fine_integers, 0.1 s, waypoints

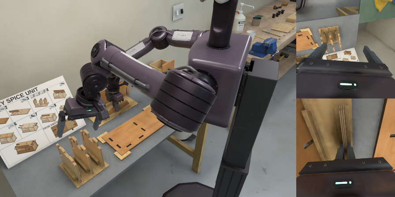R 583 -85 42, 0 0 -100, -94 34 0, 8. L 389 393 375, 33 17 -93, 44 84 32, 110. Base. Camera -54 784 901, 35 -72 -60, -90 -43 -1
58296,-8537,4187,-18000,25733,-60,842,38877,39349,37513,7309,27410,3721,11000,0,0,0

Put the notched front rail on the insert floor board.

58317,-8552,4900,-17916,25822,75,0,38888,39346,37514,7197,27445,3689,11000,-8,8,1
